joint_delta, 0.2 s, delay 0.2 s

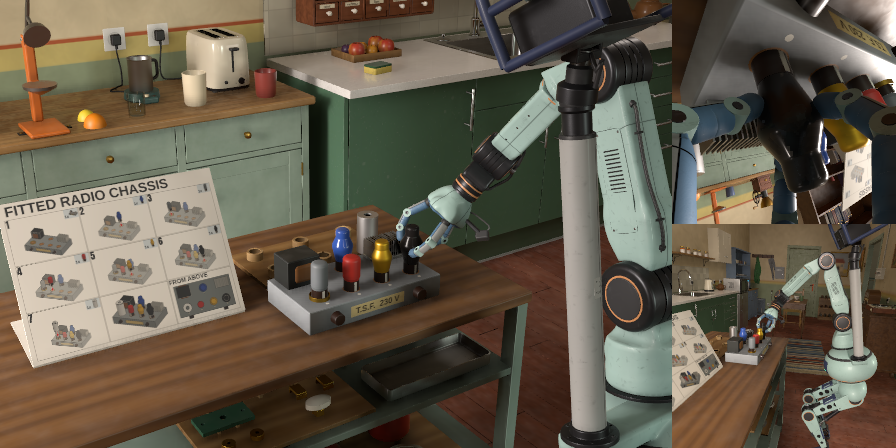R joints 3 4 121 62 39 -141, 445 115 107, 33 53 -78, -11 84 53, 41, tips 0 -24 144, 24 18 146, -26 16 146. Torso joints 153. Base. Camera -838 1166 854, 77 -51 -39, -55 -83 0

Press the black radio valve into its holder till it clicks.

R499493498482505523485t500527486i465475475m538477475 B500500500
